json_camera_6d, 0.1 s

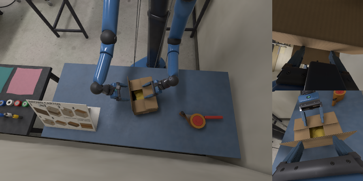R -68 17 926, 73 14 67, 15 92 -35, 94. L 68 9 993, -79 33 52, 15 92 -35, 81. Base. Camera 1067, -6 -34 -94
{"right": {"position": [-0.068, 0.017, 0.926], "rotation": [0.669, -0.355, -0.653, 0.149, 0.925, -0.351], "gripper": 0.094}, "left": {"position": [0.068, 0.009, 0.993], "rotation": [0.596, 0.195, 0.779, 0.153, 0.925, -0.348], "gripper": 0.081}, "base": [0.000, 0.000, 0.000]}

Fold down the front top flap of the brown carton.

{"right": {"position": [-0.068, 0.017, 0.926], "rotation": [0.669, -0.355, -0.654, 0.149, 0.925, -0.350], "gripper": 0.094}, "left": {"position": [0.068, 0.010, 0.996], "rotation": [0.598, 0.193, 0.778, 0.153, 0.925, -0.347], "gripper": 0.081}, "base": [0.000, 0.000, 0.000]}
